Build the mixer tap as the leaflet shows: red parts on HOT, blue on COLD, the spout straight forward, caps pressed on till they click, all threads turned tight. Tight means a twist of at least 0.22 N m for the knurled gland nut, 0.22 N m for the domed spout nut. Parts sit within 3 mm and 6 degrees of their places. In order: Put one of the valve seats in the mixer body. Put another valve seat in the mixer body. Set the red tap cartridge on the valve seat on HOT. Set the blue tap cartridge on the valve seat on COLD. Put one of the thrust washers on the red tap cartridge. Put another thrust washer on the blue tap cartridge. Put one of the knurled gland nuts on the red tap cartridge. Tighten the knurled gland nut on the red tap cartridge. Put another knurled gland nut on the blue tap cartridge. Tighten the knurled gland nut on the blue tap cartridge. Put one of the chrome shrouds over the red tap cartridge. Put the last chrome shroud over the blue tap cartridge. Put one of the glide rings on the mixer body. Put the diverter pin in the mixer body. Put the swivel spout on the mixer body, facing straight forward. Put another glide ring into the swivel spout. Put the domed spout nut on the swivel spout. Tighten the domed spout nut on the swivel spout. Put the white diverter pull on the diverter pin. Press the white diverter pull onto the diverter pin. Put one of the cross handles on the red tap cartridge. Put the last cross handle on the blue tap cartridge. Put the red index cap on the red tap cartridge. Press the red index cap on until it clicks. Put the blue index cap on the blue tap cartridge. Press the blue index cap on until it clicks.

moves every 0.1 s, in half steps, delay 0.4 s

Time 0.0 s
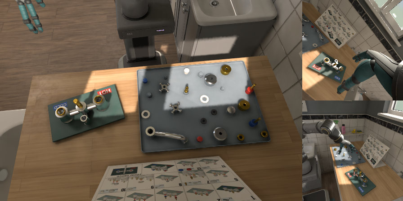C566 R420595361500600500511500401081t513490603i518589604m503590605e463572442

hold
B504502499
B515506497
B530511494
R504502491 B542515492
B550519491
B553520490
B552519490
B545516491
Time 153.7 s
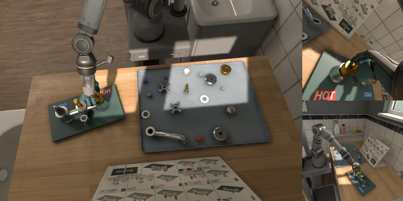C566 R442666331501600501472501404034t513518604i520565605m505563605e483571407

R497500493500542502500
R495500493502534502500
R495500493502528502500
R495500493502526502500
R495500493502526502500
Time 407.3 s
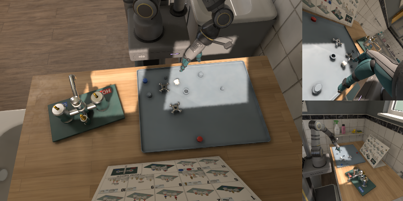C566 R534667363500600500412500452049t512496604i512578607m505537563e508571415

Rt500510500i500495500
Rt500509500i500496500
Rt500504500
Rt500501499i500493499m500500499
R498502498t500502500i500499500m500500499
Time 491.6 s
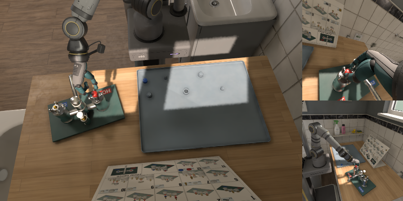C566 R442652331530594483451500413011t513523604i513555605m505537562e485570413

Rt500504500i501495500
Rt500504500i500495500
Rt499504500i500495499
Rt499504500i500496499
Rt500504500
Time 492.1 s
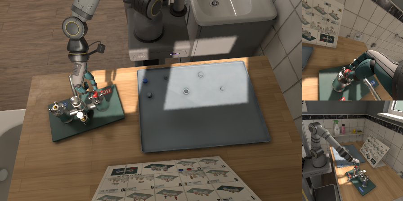C566 R442652331530594483451500413003t513527604i514548606m505537562e485570413

Rt500504500
Rt500505500
Rt501504499i501496499
Rt501506498i501494498m500500497
R498502500t501504498i501495498
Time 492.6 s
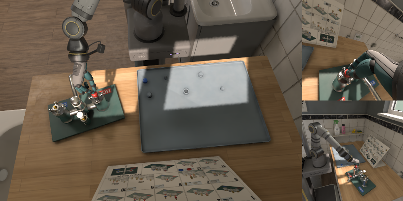C566 R442652331530594483451500413000t512532604i514543605m505537562e485570413

R498506500
R498510500m500500498
R500512498m500500498
R500512498
R500514498t501505499i501495499
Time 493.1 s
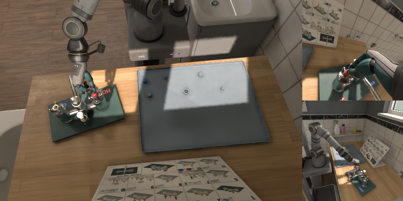C566 R442652331530594483451500413000t513534604i514543605m505537560e485570413

R500518498t501507498i501493498
R502522498
R502524498
R499502496500500500500
R500502498502500500500
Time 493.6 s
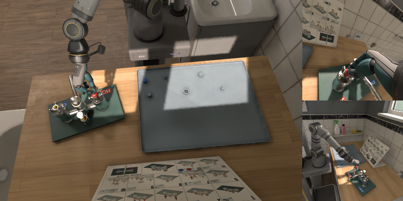C566 R442653331530594482451499413000t513533605i515541605m505537558e484570412

hold
R500502498
hold
hold
R502492498
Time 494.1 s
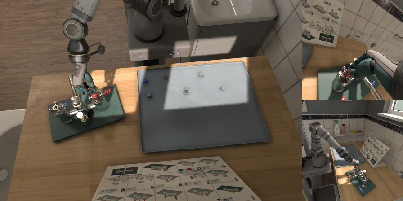C566 R442653331529594482451499413000t513533605i514541605m505537558e484570412

R502484498t500505498i500498499m500500501
R502470500t500498499i499505500m500500503
R500466500t500492500i498511500m500500504
R498474500t500492500i499511500m500500504
Rm500500502
hold
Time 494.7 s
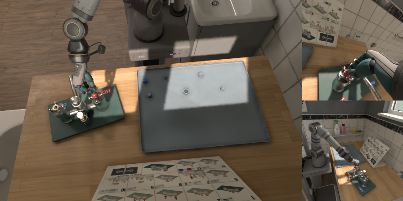C566 R442652330529594483451499413000t512534604i514542605m505537558e485570413

hold
hold
hold
hold
R502500498
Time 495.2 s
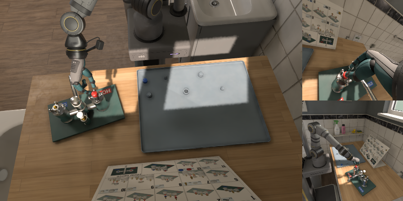C566 R442647331529594483451499413007t513526604i513554605m505537562e486569414

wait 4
R506486493500496498500
R516480485500488498500
R534506469500474500500
R550546458500460500500t500496500i499503500
R565576466500448500500t500492500i499507500
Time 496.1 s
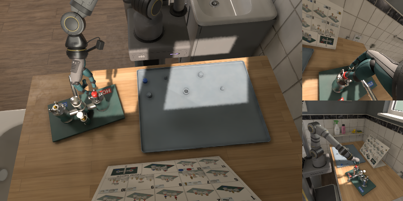C566 R443647331529594483451499413007t513525604i513554605m505537562e486569414

R577584487500442500500t500493500i500506500
R580576526500442500500
R581562559500442500500
R578550583500442500500
R576544591500440500500
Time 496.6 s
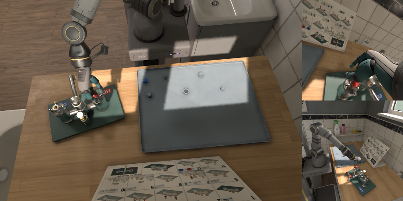C566 R452654324533594492475500403014t512521604i512558605m505537562e481571407

R575542595500440500500
R575542595500440498500
R572540590502444498500
R565538582502448498500
R548538560502460500500
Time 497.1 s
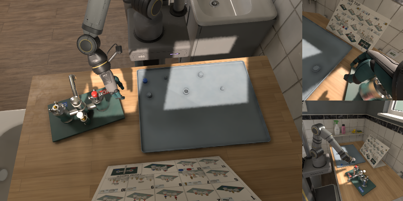C566 R470667339533594507520500402018t512518604i513560605m505537562e481571408

R528536537500472500500
R513526515
R505512505502494500500
R500502500502498500500
hold
